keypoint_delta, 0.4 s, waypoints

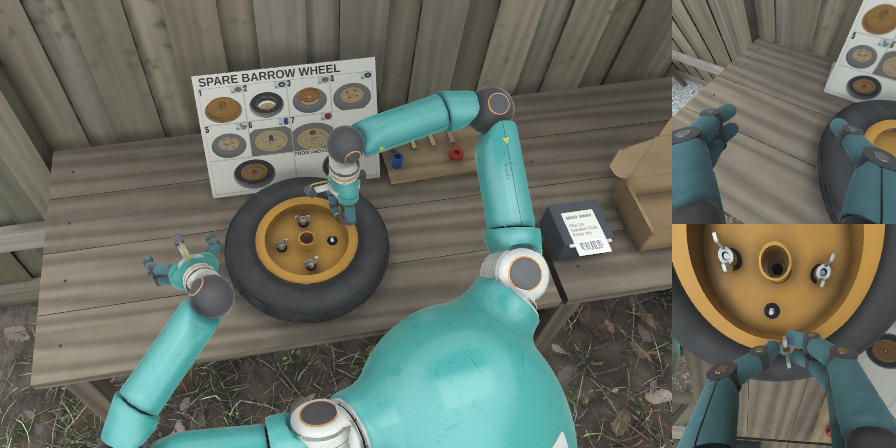R 28 1118 754, 0 100 0, -36 0 93, 6, tips 0 -12 145, 12 10 146, -12 12 146. L -291 1046 613, -43 58 69, 85 1 52, 105, tips 0 62 145, 12 -60 147, -12 -60 147. Base. Camera 1246, 1 84 55, 100 -1 0

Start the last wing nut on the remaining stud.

R478511474501500506498500492t500511495i500492496m500490496 L500500500501500500501500500t500500500i500499500m500500500 B500500500
